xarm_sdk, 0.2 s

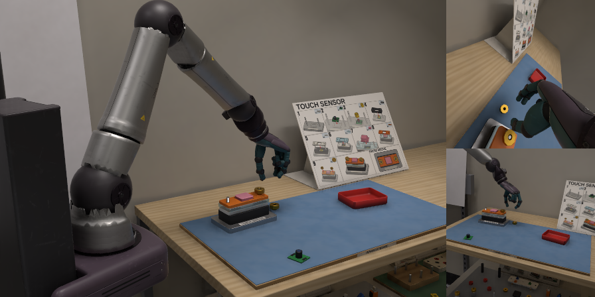R 631 22 124, -1 1 -100, 97 -26 -1, 37, tips 15 21 124, 24 73 125, 7 73 125, -10 40 66, -22 39 59. Base. Camera -470 -787 571, 72 64 -26, 66 -75 -1
arm.set_servo_cartesian([630.9, 21.9, 123.9, -179.4, -0.5, 74.8])
arm.set_gripper_position(329)
arm.move_thumb(15.0, 20.9, 123.7)
arm.move_index(23.7, 72.8, 125.0)
arm.move_middle(6.7, 73.2, 125.0)
arm.move_ring(-9.6, 40.3, 65.9)
arm.move_little(-21.6, 39.4, 59.2)
base.move(0.0, 0.0, 0.0)

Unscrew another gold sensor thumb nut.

arm.set_servo_cartesian([622.7, 22.0, 132.2, -179.6, 0.1, 47.8])
arm.move_thumb(14.9, 21.0, 123.7)
arm.move_index(24.5, 73.5, 125.1)
arm.move_middle(6.7, 73.3, 124.9)
arm.move_ring(-9.7, 40.4, 65.5)
arm.move_little(-20.7, 38.6, 59.9)
